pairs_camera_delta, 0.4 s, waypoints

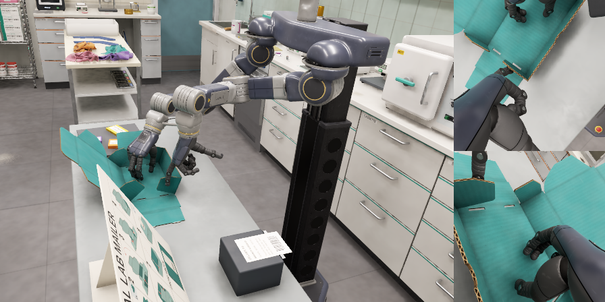R -272 72 1227, -7 89 46, -53 36 -77, 40, tips 15 20 124, 24 75 125, 6 75 125, -10 40 66, -22 39 60. L -82 58 1104, 55 70 47, 83 -50 -23, 96, tips 18 30 115, 20 -42 64, 12 -153 101, -10 -38 59, -20 -39 94. Base. Camera 1519, 7 -89 -46

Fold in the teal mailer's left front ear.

R: position x=+0 y=+9 z=+7 rotation rx=+0.3 ry=+0.4 rz=-0.3 grip=-17 thumb thumb_x=+0 thumb_y=+6 thumb_z=-1 index index_x=+0 index_y=+0 index_z=+0 middle middle_x=+0 middle_y=-2 middle_z=+0 ring ring_x=+0 ring_y=+0 ring_z=+1 little little_x=+0 little_y=+0 little_z=+0 | L: position x=-30 y=-15 z=+28 rotation rx=+2.2 ry=+4.0 rz=-5.9 grip=-1 thumb thumb_x=+0 thumb_y=+2 thumb_z=-1 index index_x=+0 index_y=+0 index_z=+0 middle middle_x=-14 middle_y=+0 middle_z=+2 ring ring_x=+0 ring_y=-1 ring_z=+1 little little_x=+1 little_y=+0 little_z=-1 | base forward=+0 left=+0 turn_left=+0.0
